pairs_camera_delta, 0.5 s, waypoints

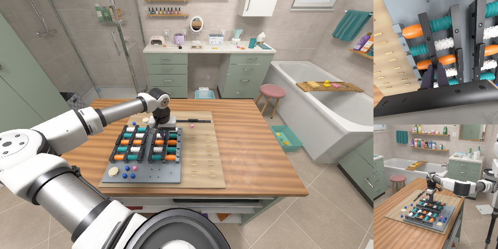R -104 62 663, 0 71 70, -100 -1 1, 11. Base. Camera 588, 0 -71 -70

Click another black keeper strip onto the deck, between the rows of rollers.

position x=-1 y=+10 z=+10 rotation rx=+0.0 ry=+0.0 rz=+0.0 grip=-11
